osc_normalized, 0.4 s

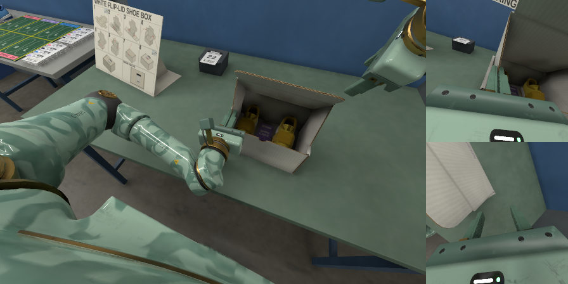R 551 -114 304, 54 6 -84, 83 -25 51, 57. L 496 125 144, 100 6 -4, 6 -100 7, 2. Base. Head 25 55. Camera 156 30 502, 52 24 -82, 42 -91 0

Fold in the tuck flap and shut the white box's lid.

[-0.144, 0.517, 0.058, -0.228, 0.196, 0.248, -0.17, 0.000, 0.000, 0.000, 0.000, 0.000, 0.000, 0.95, 0.000, 0.000, 0.000, 0.000, 0.000]
